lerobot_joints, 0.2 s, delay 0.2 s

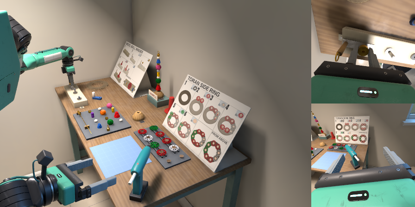R joints -10 24 -6 130 -118 43 -41, 493 -143 265, 68 71 -19, 73 -67 13, 110. L joints -46 39 71 67 56 -87 149, -9 867 80, 1 0 -100, 59 -81 0, 29. Torso joints 750. Base. Camera 693 -655 742, -8 88 -46, 100 9 0
{"right_j1.pos": -9.5, "right_j2.pos": 24.3, "right_j3.pos": -6.1, "right_j4.pos": 129.8, "right_j5.pos": -117.9, "right_j6.pos": 42.6, "right_j7.pos": -41.1, "right_grip.pos": 100, "left_j1.pos": -45.7, "left_j2.pos": 39.4, "left_j3.pos": 70.8, "left_j4.pos": 66.5, "left_j5.pos": 55.7, "left_j6.pos": -87.0, "left_j7.pos": 148.7, "left_grip.pos": 26, "t1.pos": 750.4, "forward.pos": 0.0, "left.pos": 0.0, "turn_left.pos": 0.0}

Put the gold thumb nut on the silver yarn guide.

{"right_j1.pos": -9.5, "right_j2.pos": 24.3, "right_j3.pos": -6.1, "right_j4.pos": 129.8, "right_j5.pos": -117.9, "right_j6.pos": 42.6, "right_j7.pos": -41.1, "right_grip.pos": 100, "left_j1.pos": -45.4, "left_j2.pos": 39.3, "left_j3.pos": 70.5, "left_j4.pos": 66.3, "left_j5.pos": 55.5, "left_j6.pos": -86.7, "left_j7.pos": 148.6, "left_grip.pos": 0, "t1.pos": 750.4, "forward.pos": 0.0, "left.pos": 0.0, "turn_left.pos": 0.0}
